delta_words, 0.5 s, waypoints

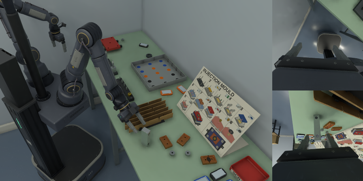R 15 942 756, 59 67 -46, 61 1 79, 60. L -565 897 1459, 0 100 0, 80 0 -60, 110. Base. Camera 1058, 0 67 74, 100 0 0

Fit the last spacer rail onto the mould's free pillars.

R right 29 down 31 near 24 ccw 1 L near 1 B500500500
